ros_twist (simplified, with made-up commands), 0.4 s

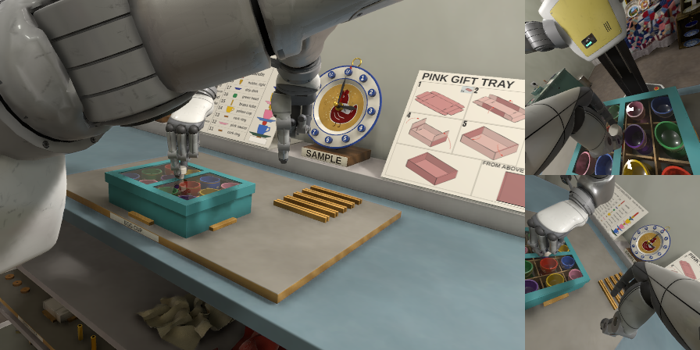R 492 -243 179, 0 -1 -100, 97 23 0, 29, tips 13 19 134, 16 82 136, 7 47 80, -11 44 71. L 517 -22 104, -2 1 -100, 97 22 -2, 9, tips 16 -33 134, 17 -67 135, 7 -48 68, -11 -47 60. Camera -190 -458 349, 90 33 -29, 36 -93 7

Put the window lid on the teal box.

right_twist: {linear: {x: 0.000, y: 0.000, z: 0.000}, angular: {x: 0.00, y: 0.00, z: 0.00}}
right_gripper: {position: 0.029}
right_thumb: {thumb_x: 0.000, thumb_y: 0.000, thumb_z: 0.000}
right_index: {index_x: 0.000, index_y: 0.000, index_z: 0.000}
right_middle: {middle_x: 0.000, middle_y: 0.000, middle_z: 0.000}
right_ring: {ring_x: 0.000, ring_y: 0.000, ring_z: 0.000}
left_twist: {linear: {x: 0.000, y: 0.000, z: 0.001}, angular: {x: 0.00, y: 0.00, z: 0.00}}
left_gripper: {position: 0.013}
left_thumb: {thumb_x: -0.005, thumb_y: 0.045, thumb_z: 0.011}
left_index: {index_x: -0.008, index_y: -0.042, index_z: 0.011}
left_middle: {middle_x: 0.000, middle_y: 0.000, middle_z: 0.000}
left_ring: {ring_x: 0.000, ring_y: 0.000, ring_z: 0.000}
